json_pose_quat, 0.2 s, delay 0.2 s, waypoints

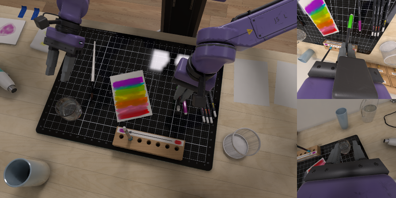R 579 -291 933, 84 -12 -53, -15 -99 0, 39. L 556 71 920, 18 -19 -96, 11 98 -18, 8. Base. Camera 791 46 1499, -33 -10 -94, -24 97 -2
{"right": {"position": [0.579, -0.291, 0.933], "rotation": [0.035, 0.872, -0.064, 0.483], "gripper": 0.039}, "left": {"position": [0.556, 0.071, 0.920], "rotation": [0.097, 0.044, 0.990, -0.094], "gripper": 0.008}, "base": [0.000, 0.000, 0.000]}

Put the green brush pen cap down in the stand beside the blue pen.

{"left": {"position": [0.593, 0.041, 0.939], "rotation": [0.244, 0.122, 0.957, -0.103], "gripper": 0.000}}
